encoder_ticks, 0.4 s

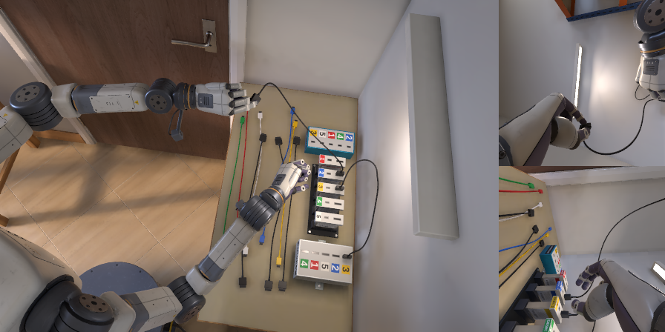R joints 22 16 15 99 12 -52 -53, 665 -450 973, 53 -60 -60, 84 45 29, 26, tips 15 27 125, 24 67 125, 7 67 125, -10 40 66, -22 39 60. L joints 82 2 -77 65 -73 5 104, 689 -243 1188, 76 -54 -35, 27 76 -59, 0, tips 16 -38 124, 16 -57 125, 6 -46 62, -10 -43 56, -22 -42 51. Torso joints 702. Base. Camera 207 -480 2000, 37 17 -91, 50 -86 4
2298,2225,2215,3177,2182,1456,1449,26,15,27,125,24,67,125,7,67,125,-10,40,66,-22,39,60,2986,2068,1177,2785,1214,2101,3233,0,16,-38,124,16,-57,125,6,-46,62,-10,-43,56,-22,-42,51,702,0,0,2048

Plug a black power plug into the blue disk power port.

2379,2230,2167,3208,2208,1182,1470,30,15,25,125,24,69,125,7,69,125,-10,40,66,-21,39,59,2728,2017,1407,2835,1114,2148,2761,0,17,-50,120,18,-45,121,6,-46,62,-10,-43,56,-22,-42,51,703,0,0,2048
